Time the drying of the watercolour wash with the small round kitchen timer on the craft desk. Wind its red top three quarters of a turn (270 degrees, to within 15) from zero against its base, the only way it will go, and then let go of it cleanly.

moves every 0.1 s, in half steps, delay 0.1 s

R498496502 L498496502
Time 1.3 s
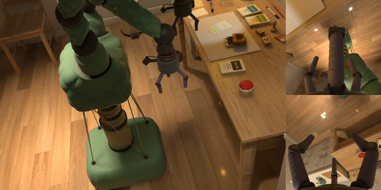C543 R491713486500600500485500599102e425596497 L513712582500600500515500401102e450607623

R506498505500494500500
R519500510500486500500
R542502520500472500500 L498498502
R567506529500456500500
R593510539500440500500
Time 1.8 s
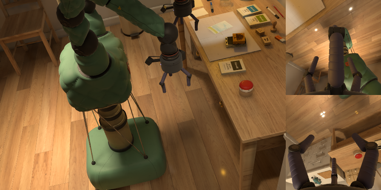C543 R497714489499600500472500596102e430598496 L513712582500600500515500401102e450607623

R610516545500428498500
R620518550500422498500
R622522550500418498500
R623524552500418498500
R623528552500418498500
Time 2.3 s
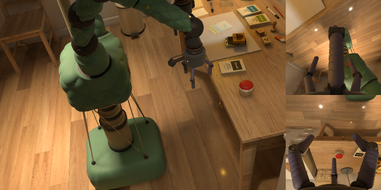C543 R522719498499600500425499566102e451607498 L513712582500600500514500401102e450607623

R623532552500418498500
R622536550500418498500
R620542550500418498500
R618546548500418498500
R614554548500418498500
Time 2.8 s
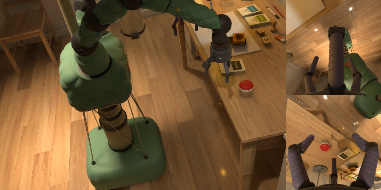C543 R551728510499600500400499506102e473622504 L513712582500600500515500401102e449607623

R610560545500418496500
R600568542500420496500
R589570537500426496500
R569562529498440498500
R548548519498456498500
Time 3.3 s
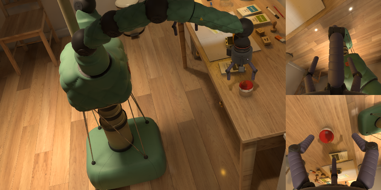C543 R569741517499600500409499458102e489645513 L513712582500600500515500401102e449606623

R527530511498472498500
hold
hold
hold
R498496502500500498500
hold
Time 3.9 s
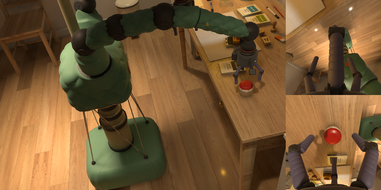C543 R573746518500600500415500447102e492650515 L513712582500600500515500401102e449606623

hold
R498512500
R500526498500500500486
R500544498
R500548498
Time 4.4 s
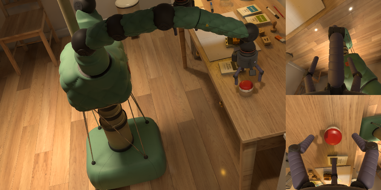C543 R573749518500600500415500447100e492653515 L513712582500600500515500401102e449607623

R498542500
R498532500
hold
R498506502
hold
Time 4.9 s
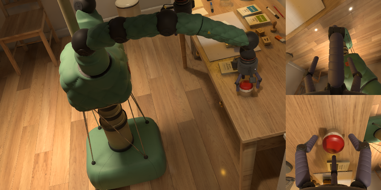C543 R574756518500600500415500447088e494658515 L513712582500600500515500401102e449606623

R498496502500500500461
hold
hold
hold
hold
hold
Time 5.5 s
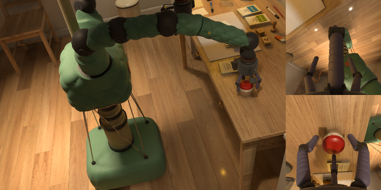C543 R574757518500600500415500447068e494658515 L513712582500600500515500401102e449607623

hold
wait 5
R496494502
hold
R496494504
hold
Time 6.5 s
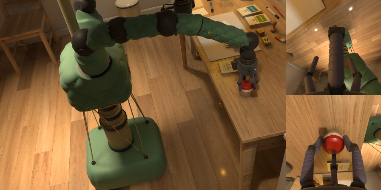C543 R573756518500600500415500447060e494658515 L513712582500600500515500401102e449607623

hold
R496494502
hold
R496496500
R498502500
R498506502500504500500
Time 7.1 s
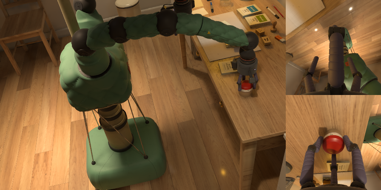C543 R573756518500600500415500447060e493658515 L513712582500600500515500401102e449606623

R498508502500516500500
R498508502500534500500
R498508502500560500500
R498508502500586500500
R496508502500608500500
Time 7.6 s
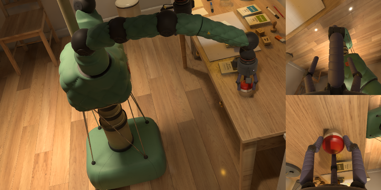C543 R573756518500600500402500482060e494659515 L513712582500600500515500401102e450607623

R496508502500622500500
R496508502500630500500
R496508502500634500500
R496508502500636500500
R496508502500636500500
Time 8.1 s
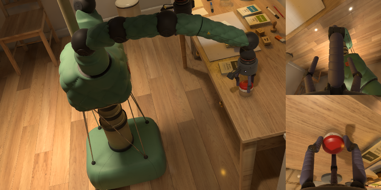C543 R573756518500600500428500569060e494659515 L513712582500600500515500401102e450607623

R496508502500636500500
R496508502500636500500
R496508502500638500500
R496508502500638500500
R496508502500638500500
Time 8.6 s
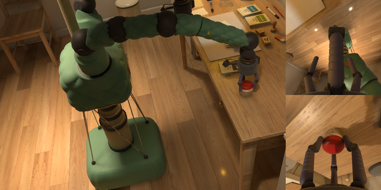C543 R574756518500600500509500600060e493659516 L513712582500600500515500401102e450607623

R496508502500636500500
R496508502500636500500
R496508502500636500500
R496508502500636500500
R496508502500636500500
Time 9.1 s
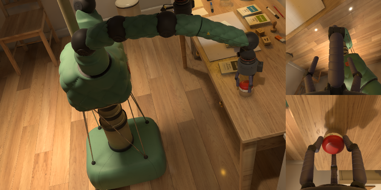C543 R574756518500600500592500539060e493660516 L513712582500600500515500401102e450607623

R496508502500636500500
R496508502500636500500
R496508502500636500500e504508500
R496508502500630500500
R496508502500620500500
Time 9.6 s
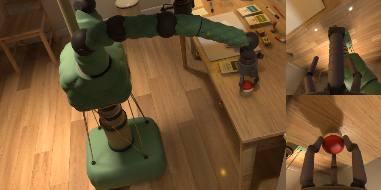C543 R574756518500600500584500446060e493660516 L513712582500600500515500401102e450607623

R496508502500602500500
R496508502500578500500
R496508502500552500500
R496508502500528500500
hold
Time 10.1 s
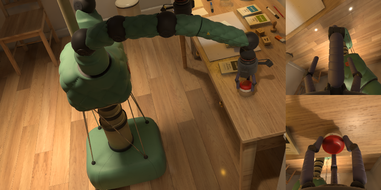C543 R574756518500600500553500415060e493660516 L513712582500600500515500401102e450607623

hold
hold
R496502502
R496496502500500500529
hold
hold
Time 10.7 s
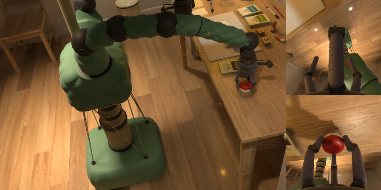C543 R574757518500600500551500414061e493660516 L514712582500600500515500401102e450607623

hold
R496494502
hold
R496492502
R496472502
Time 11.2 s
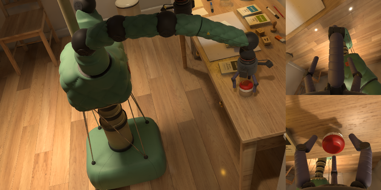C543 R573756518500600500551500414090e493659516 L513712582500600500515500401102e449606623

R494448503
R488418503
R475400506
R457392506
R441398506
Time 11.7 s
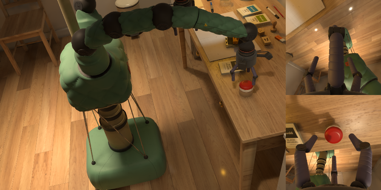C543 R570741518500600500551500414090e488646514 L513712582500600500515500401102e450606623

R433420507
R437444506
R455470506
R476486504
hold
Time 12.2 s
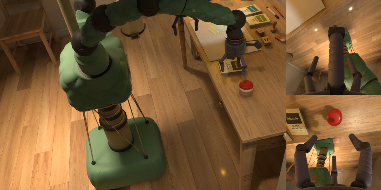C543 R560730519500600500551500414090e480632512 L513712582500600500515500401102e450607623

hold
hold
hold
hold
hold
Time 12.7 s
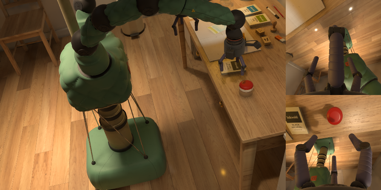C543 R559730519500600500551500414090e480632512 L513712582500600500515500401102e450606623

hold
hold
hold
hold
hold
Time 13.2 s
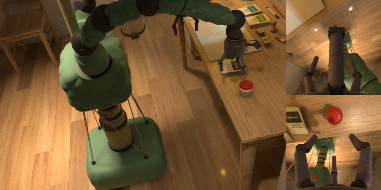C543 R559730519500600500551500414090e480632512 L513712582500600500515500401102e450606623

done
